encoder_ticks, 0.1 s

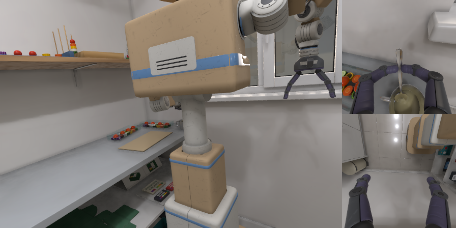R joints -31 128 14 139 -51 5 66, 248 -383 262, 0 0 -100, 0 100 0, 126, tips 0 -74 146, 0 74 147. L joints 13 -5 17 84 5 -34 80, 567 403 142, 83 25 -50, 29 -96 0, 4, tips 0 12 130, 0 -9 130. Torso joints 692. Base. Camera -646 -362 381, 79 58 -18, 57 -81 -12
1692,3504,2206,3629,1464,2105,2799,126,0,-74,146,0,74,147,2193,1995,2244,3003,2111,1660,2960,4,0,12,130,0,-9,130,692,0,0,2048

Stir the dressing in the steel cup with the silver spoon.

1691,3505,2207,3627,1464,2105,2798,126,0,-74,146,0,74,147,2148,1973,2233,3062,2124,1652,2950,0,0,8,128,0,-5,129,692,0,0,2048
